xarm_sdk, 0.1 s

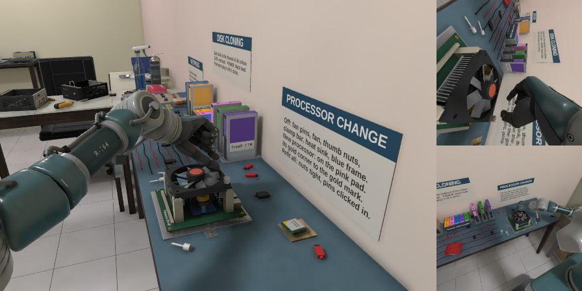R 597 -170 127, 69 -23 -69, 37 93 5, 14, tips 15 27 124, 15 67 125, 7 44 74, -10 40 66, -21 39 60. Base. Camera 371 -773 429, 34 86 -38, 93 -37 -1
arm.set_servo_cartesian([597.3, -170.3, 127.5, 175.4, 46.5, 155.2])
arm.set_gripper_position(122)
arm.move_thumb(15.2, 26.6, 124.4)
arm.move_index(15.0, 67.0, 125.4)
arm.move_middle(6.5, 43.6, 74.1)
arm.move_ring(-9.6, 39.9, 65.9)
arm.move_little(-21.0, 39.4, 59.6)
base.move(0.0, 0.0, 0.0)

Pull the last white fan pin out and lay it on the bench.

arm.set_servo_cartesian([605.0, -198.1, 123.2, 173.5, 55.5, 153.3])
arm.set_gripper_position(124)
arm.move_thumb(15.0, 26.2, 124.6)
arm.move_index(14.7, 66.4, 125.3)
arm.move_middle(6.4, 43.4, 74.2)
arm.move_ring(-9.7, 39.8, 65.9)
arm.move_little(-21.5, 39.5, 58.9)
base.move(-0.1, 0.0, 0.0)
